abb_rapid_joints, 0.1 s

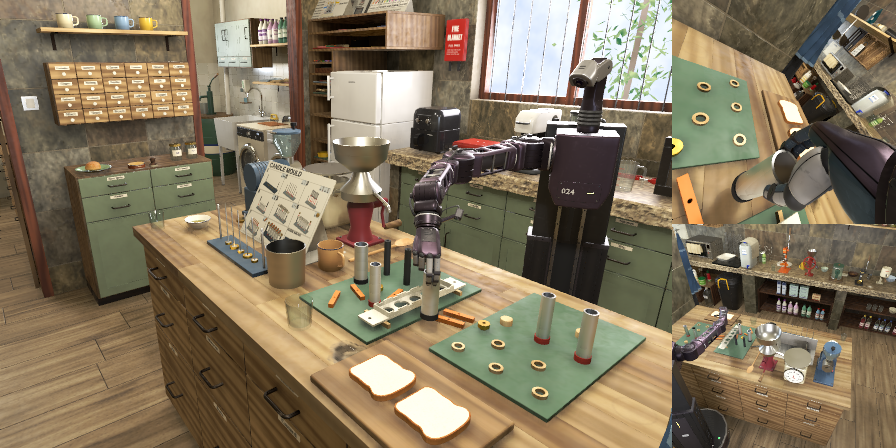R joints 89 39 -94 41 104 -51 -19, 680 -316 1049, 0 0 -100, 96 29 0, 32, tips 13 15 104, 20 61 105, 5 60 105, -8 36 47, -18 35 43. Torso joints 742. Base. Camera 1689 -102 1537, -86 -39 -33, -41 91 -1
MoveAbsJ [88.6,39.0,-93.6,41.0,104.1,-50.7,-19.1], vmax, fine, tool0;
g_MoveTo 32.1;
Set_thumb [13.2,15.5,104.4];
Set_index [19.8,60.7,105.1];
Set_middle [4.6,59.7,105.2];
Set_ring [-8.2,35.9,46.7];
Set_little [-18.4,34.8,42.9];
Set_torso [741.6];
Set_base [0.0,0.0,0.0];

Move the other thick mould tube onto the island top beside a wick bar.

MoveAbsJ [84.9,38.3,-94.8,40.0,105.8,-46.3,-20.7], vmax, fine, tool0;
g_MoveTo 17.4;
Set_thumb [16.2,50.6,91.3];
Set_index [17.6,41.9,99.3];
Set_middle [4.5,42.1,98.3];
Set_ring [-8.2,35.6,46.5];
Set_little [-18.1,34.9,43.0];
Set_torso [742.9];
Set_base [0.1,0.0,0.0];
